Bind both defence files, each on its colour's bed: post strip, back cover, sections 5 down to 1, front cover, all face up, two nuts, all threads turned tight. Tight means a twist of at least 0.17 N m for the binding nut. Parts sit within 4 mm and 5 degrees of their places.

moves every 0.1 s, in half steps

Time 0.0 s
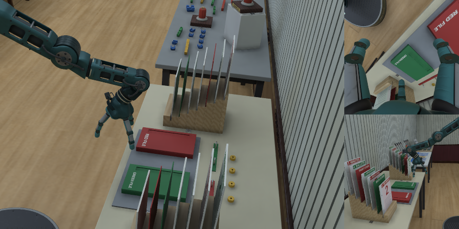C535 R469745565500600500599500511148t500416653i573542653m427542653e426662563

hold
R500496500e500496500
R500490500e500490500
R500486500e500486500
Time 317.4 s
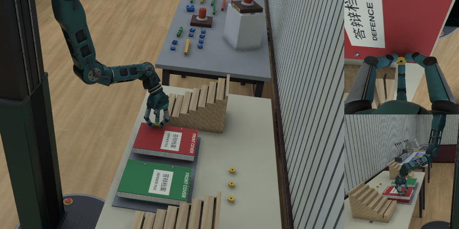C535 R502771621500600501422499562018t500482651i515508651m485508651e440693593

R503498501498624501500t500512495i485491492m516491491
R503498501499624503500t500511495i486492492m515491491
R503498501501624502500m514492492
R500498500501622502500t500510495i487492493
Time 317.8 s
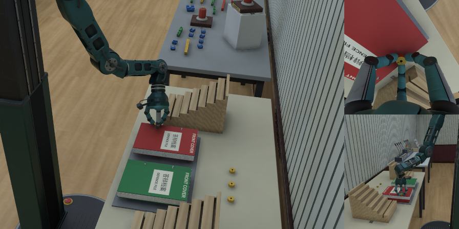C535 R502771621500600500499500600018t500482651i515509651m485508651e454687603

R500498500501622502500m513492493
R500498500501624502500t500509496i488493494m512493493
R500498500501624502500
R500498500501624502500t500506497i492496496m509495495
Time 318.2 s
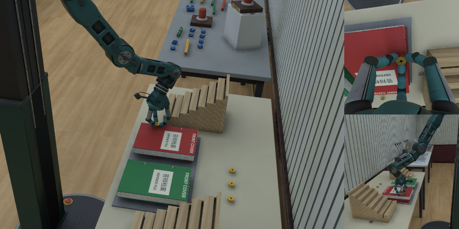C535 R502771621500600500577500564019t500482651i515509651m485509652e466680605

R499498498501622502500t500505498i493496497m508495496
R499498498500622500500
R499500498500622500500t500507497i492495496m509494495
R497500499500624500500t500509496i491495495m511493494
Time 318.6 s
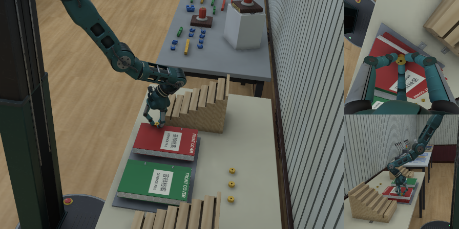C535 R503771621500600499598500481019t500481652i515508651m485509652e465683597

R498500501502624499500i490494495m512493494
R498500501502622499500t500510495i490494494m512492493
R498498501502622499500m512492494
R498498501499622498500m512492494
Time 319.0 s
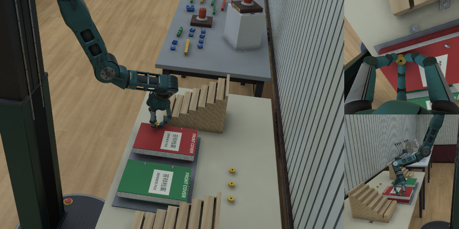C535 R503771621499600500548500412018t500481651i514508651m485509651e452690589

R499500503499622498500i489494494m512492493
R499500503499620498500
R499498503499616498500t500511495m512492492
R501498504500606496500i488493494m512492493
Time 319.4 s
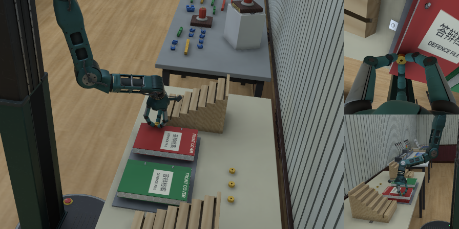C535 R502771621498600499465499406019t500481651i516509651m486508651e437694585

R502500499499592496500t500512495i485491492m513491493
R499500498499582498500i484490491m515490491
R500500500499562498500m515490491
R503500503501532497500i487492493m513491493
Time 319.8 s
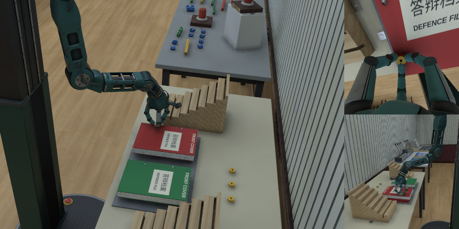C535 R502771621499600500419499441018t500481652i514508651m486508651e431694584

R503500503t500511495i489493494m512492494
Rt500510495i489493494m511492494
Ri490494494m510492494
R503500501498498501500t500505498i495497497m505496497
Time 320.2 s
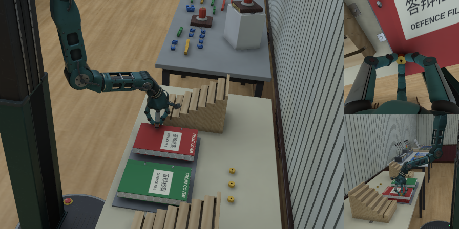C535 R502771621500600500417500444018t500481652i515508651m486508651e431694584

R503498501498490501500t500500501i499500500m501500500
R503498501500472500500t500499500i501500500m499500500
R503498501500452500500t500499500i501501500m499501500
R503498501500432500500t500498499i501501499m498501499
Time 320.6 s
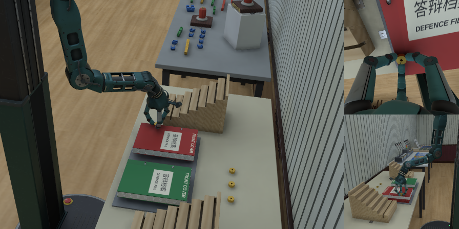C535 R502771621499600500429499430022t500480652i517510652m484509652e432694584

R502500499500412500500t500497500i501501500m498501500
R500500500502400499500t500497500i502501500m497502500
R500500500502388499500
R502500499500380500500i503502500m497502500
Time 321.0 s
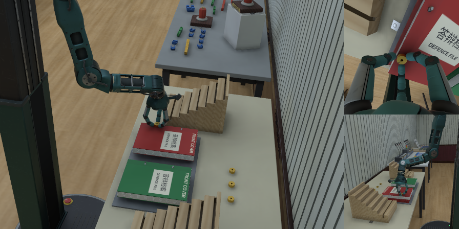C535 R502771621500600500491500400028t500477652i519511652m481511652e440693586

R503500501500378500500t500499500
R503500501500378500500i502501501m498501501
R502500499499378503500
R500500500499378503500
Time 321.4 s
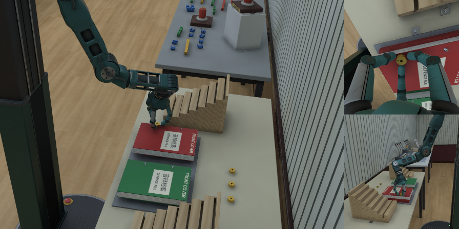C535 R502771621500600500571500430032t500476652i521512652m479512652e456688591

R500498500498378501500
R500498500500376500500t500499501
R500500500500376500500
R498500501500378500500
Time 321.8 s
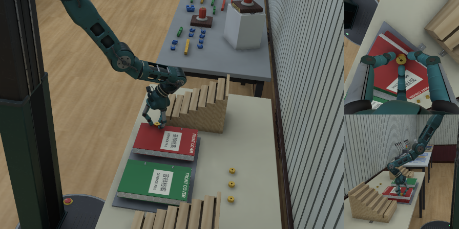C535 R503771621500600500599500511033t500475653i521512653m479512653e467681600

R498500501500378500500
R498498501498378501500
R501500502498378501500
R498500501500378500500
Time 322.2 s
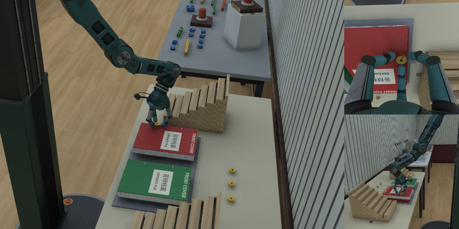C535 R502771621499600500554500584033t500475653i521512653m479512653e463682605

R498500501500378500500
R497500499499378498500
R499500498501378497500
R499500498500378500500
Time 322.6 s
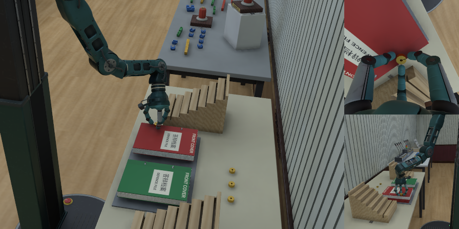C535 R502771621500600500469499595033t500475653i521512653m479512653e449689600

R499500498500378500500
R499500498502380499500
R497502499502384499500
R498500501501388497500
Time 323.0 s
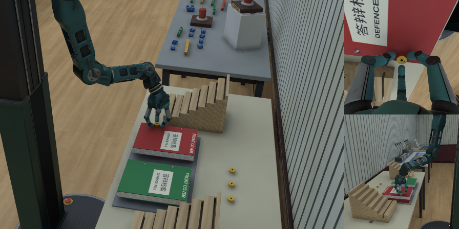C535 R502771621499600500407499538033t500475653i521512653m479512653e436693590

R499500498501400497500
R499502498502414499500
R502504499500422500500
R502502499500446500500
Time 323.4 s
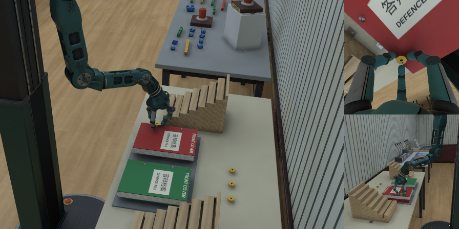C535 R502771621499600500404499473033t500475653i521512653m479512653e431694585

hold
R499500498502496499500
R500500500
R500500500500500500500
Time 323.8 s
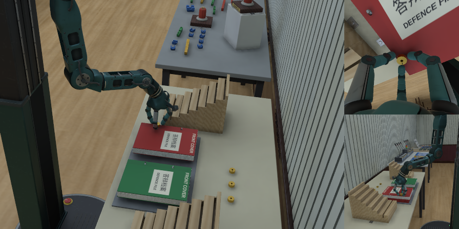C535 R502771621500600500407500463033t500475653i521512653m479512653e431694584

Rt500503500i498499500m502499500
R500500500500506500500t500506500i495497500m505497500
R500500500500516500500
R498500501500534500500t500503499i496498499m504498499
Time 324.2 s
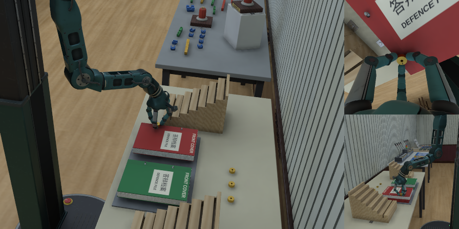C535 R502771621500600500404500471023t500480653i517510653m483510653e431694584

R500500500498554501500t500509496i489494495m511494495
R500500500498576501500t500502500i499499500m501500500
R500500500500594500500t500501500
R501500502500606500500t500502499i496498498m504498498
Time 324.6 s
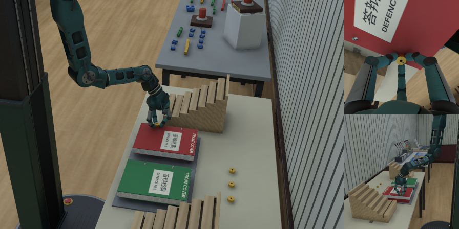C535 R502771621499600500404499528022t500480653i516509653m483510653e434694588

R501500502500612500500t500507497i492495496m509495496
R501500502500614500500t500505498i494496497m507496497
R501500502500614500500i495497498m505497498
R503498501498614501500
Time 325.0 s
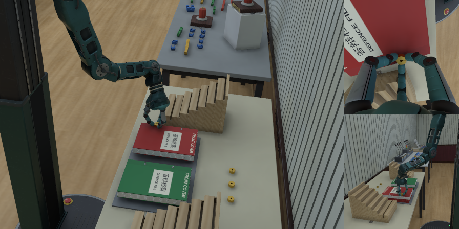C535 R502771622500600501455500589020t500481652i515509652m485509652e444691597

R502500499499616503500t500504498i496498498m504498498
R500500500499616503500t500503499i497498499m503499499
R500498500500616500500
R500498500500616500500t500502499i496498498
